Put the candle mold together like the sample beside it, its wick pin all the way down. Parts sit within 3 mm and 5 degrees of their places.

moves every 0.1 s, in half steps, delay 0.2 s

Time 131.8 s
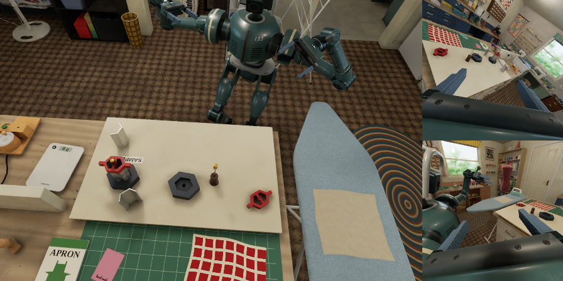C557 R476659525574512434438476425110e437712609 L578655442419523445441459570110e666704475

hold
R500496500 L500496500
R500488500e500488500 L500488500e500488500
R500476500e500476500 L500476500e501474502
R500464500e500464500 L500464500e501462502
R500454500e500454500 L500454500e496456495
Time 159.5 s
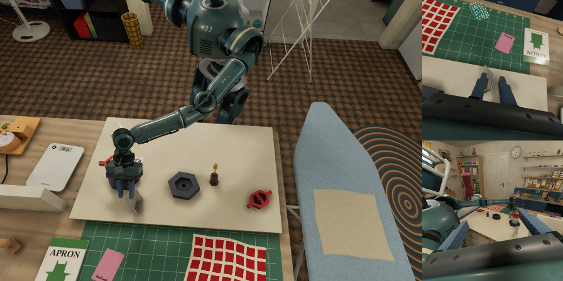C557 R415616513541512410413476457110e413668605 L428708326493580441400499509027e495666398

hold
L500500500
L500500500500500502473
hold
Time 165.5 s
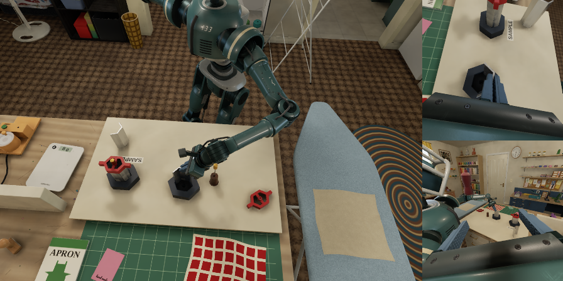C557 R415616513541512410413476457110e413668605 L475707354440579512518499598003e569667391

hold
L500500500500500498515
hold
hold
hold
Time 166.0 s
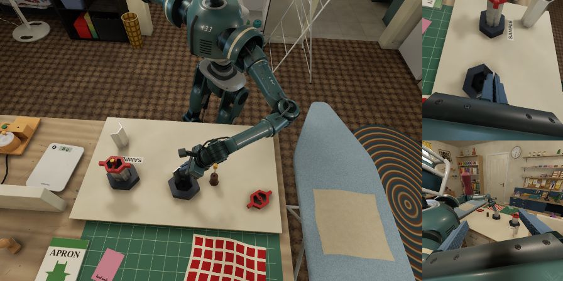C557 R415616513541512410413476457110e413668605 L475707354441580511518499598004e569667391

hold
hold
L500478500
L498456502500498500500
L489440506500492500500
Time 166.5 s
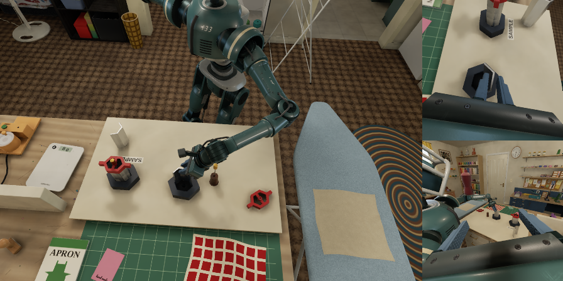C557 R415616513541512410413476457110e413668605 L475707354441580511518499598018e569667391

L474442515500486500500
L452458528500476500500
L436480539500466500503
L427496545500462500500
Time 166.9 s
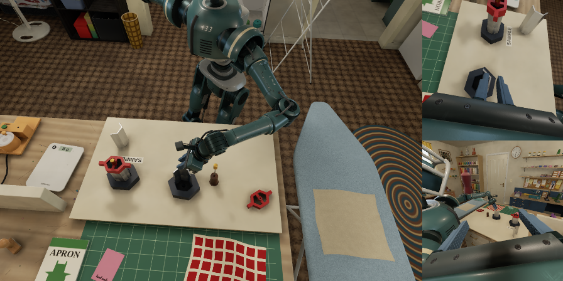C557 R415616513541512410413476457110e413668605 L473697356441580509513499599018e568665390

L427502545500460500500
L429502543500460500500
L429502543498460500500
L429502544500460500500
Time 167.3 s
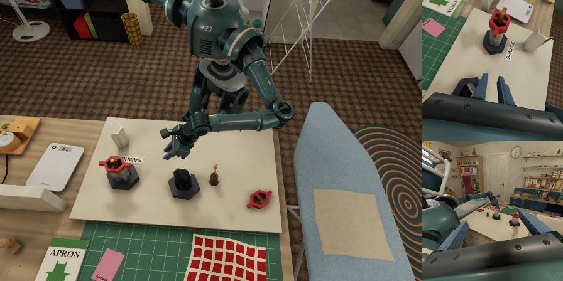C557 R415616513541512410413476457110e413668605 L459695364441581494488499599021e561667388

L431502544500460500503
L431502544500458500500
L431502544500458500500
L432500546500460500500
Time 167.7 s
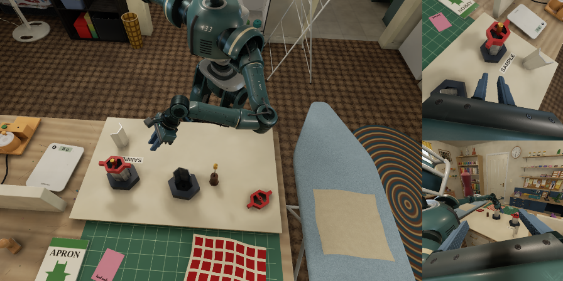C557 R415616513541512410413476457110e413668605 L445695373446581478461499592024e547670385

L432502546500460500500
L434502546500460500500
L434502546500460500503e392494529
L434502546500460500500
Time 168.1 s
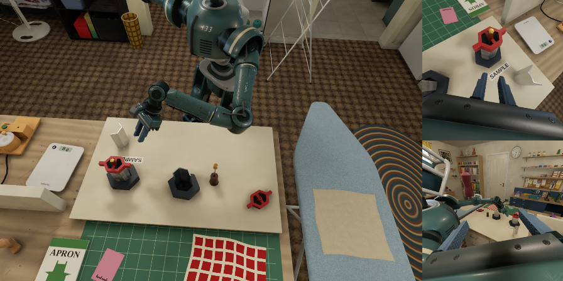C557 R415616513541512410413476457110e413668605 L430696382455581463436500577024e525673387

L436504545500462500500
L436510547500462500500e398480553
L439514545500464500500e414464550
L454520534498472500500e437468541
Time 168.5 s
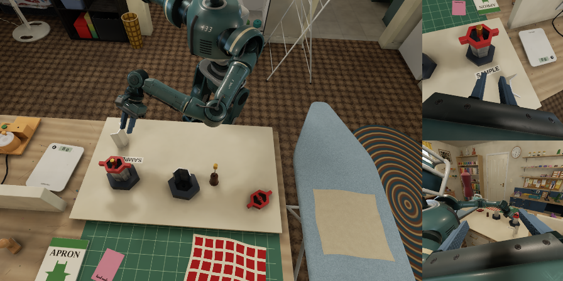C557 R415616513541512410413476457110e413668605 L418697391466582454419500559027e502672395

L469528520500482500500e461488530
L485522509500492500500
hold
L500500502500500502500
